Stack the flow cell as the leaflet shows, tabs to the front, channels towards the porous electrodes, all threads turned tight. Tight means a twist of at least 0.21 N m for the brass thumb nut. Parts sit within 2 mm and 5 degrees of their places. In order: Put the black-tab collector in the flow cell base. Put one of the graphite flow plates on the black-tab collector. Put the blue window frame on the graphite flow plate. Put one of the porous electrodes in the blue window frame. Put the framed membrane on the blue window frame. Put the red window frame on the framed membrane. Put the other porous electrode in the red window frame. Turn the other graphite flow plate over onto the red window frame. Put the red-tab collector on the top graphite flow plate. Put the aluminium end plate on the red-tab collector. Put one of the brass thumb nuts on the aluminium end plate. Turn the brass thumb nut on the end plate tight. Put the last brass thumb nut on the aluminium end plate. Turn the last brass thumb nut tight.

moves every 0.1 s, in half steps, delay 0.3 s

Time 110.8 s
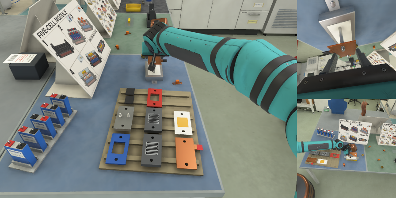C540 R511613459498570572400500497057

R502510498
R503510496
R503510496
R502508498
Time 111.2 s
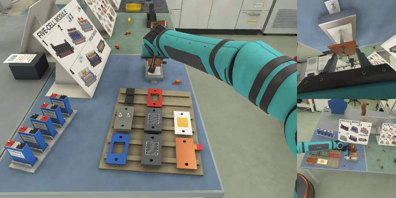C540 R511615459498570572400500497057

R502508498
R502510498
R502510498
R502510498
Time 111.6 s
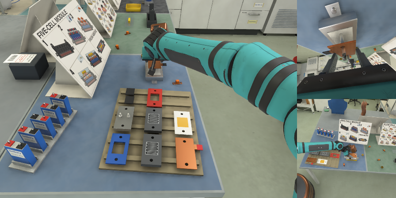C540 R511618459498570572400500497057

R502510498
R502510498
R500510498
R500510498
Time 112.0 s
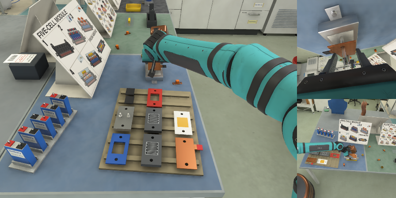C540 R511620459498570572400500497057

R500510498
R502508498
R502508498
R502508498
